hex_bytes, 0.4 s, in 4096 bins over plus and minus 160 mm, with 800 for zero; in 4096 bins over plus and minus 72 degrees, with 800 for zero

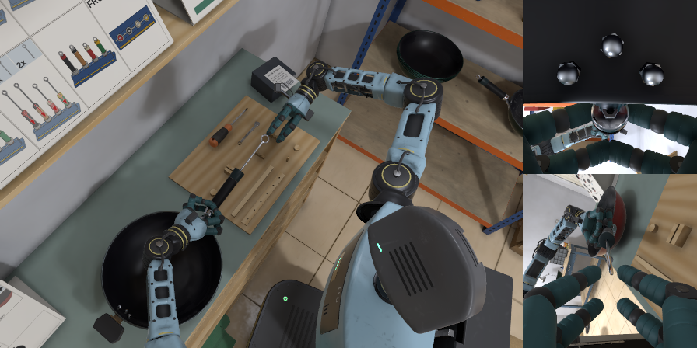R 122 908 604, -56 31 -77, -11 89 44, 14, tips 18 -15 130, 19 15 130, -19 15 130, -19 -14 130. L -47 976 405, 55 37 75, -81 0 59, 19, tips 19 18 108, 19 -18 107, -19 -4 107, -19 4 106. Base. Camera 1090, 8 88 46, 100 -9 0

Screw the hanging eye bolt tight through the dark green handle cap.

7F880E8E4803800780D648007E080D80082F81780082F8178007D1817800800800800800800F5C800800800800800800800800800800800800800800800
